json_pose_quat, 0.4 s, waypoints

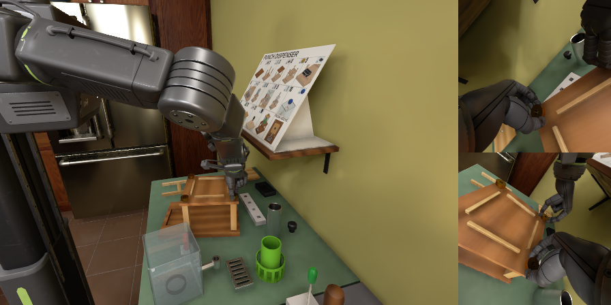R 482 -50 155, -5 -9 -99, 44 89 -10, 18, tips 12 25 104, 20 55 105, 5 57 104, -8 33 51, -17 33 46. L 526 103 155, -9 2 -100, -99 14 9, 19, tips 13 -24 104, 19 -55 105, 5 -56 105, -8 -34 51, -17 -33 46. Base. Camera 297 -662 549, 26 90 -36, 96 -29 -2
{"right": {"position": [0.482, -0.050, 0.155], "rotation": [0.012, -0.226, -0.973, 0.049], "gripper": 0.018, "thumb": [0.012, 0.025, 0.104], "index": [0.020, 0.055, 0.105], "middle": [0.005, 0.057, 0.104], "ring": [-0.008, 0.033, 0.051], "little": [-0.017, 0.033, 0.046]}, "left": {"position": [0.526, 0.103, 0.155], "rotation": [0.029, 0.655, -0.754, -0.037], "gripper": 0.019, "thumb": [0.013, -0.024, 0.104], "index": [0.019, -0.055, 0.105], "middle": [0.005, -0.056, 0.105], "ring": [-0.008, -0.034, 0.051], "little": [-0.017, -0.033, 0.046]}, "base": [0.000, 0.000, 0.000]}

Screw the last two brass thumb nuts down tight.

{"right": {"position": [0.483, -0.049, 0.155], "rotation": [0.022, -0.471, -0.881, 0.041], "gripper": 0.004, "thumb": [0.014, 0.040, 0.099], "index": [0.019, 0.048, 0.103], "middle": [0.005, 0.049, 0.102], "ring": [-0.008, 0.033, 0.049], "little": [-0.018, 0.034, 0.044]}, "left": {"rotation": [0.019, 0.406, -0.913, -0.040], "gripper": 0.005, "thumb": [0.013, -0.042, 0.098], "index": [0.018, -0.047, 0.102], "middle": [0.005, -0.047, 0.102], "ring": [-0.008, -0.034, 0.050], "little": [-0.017, -0.033, 0.044]}}
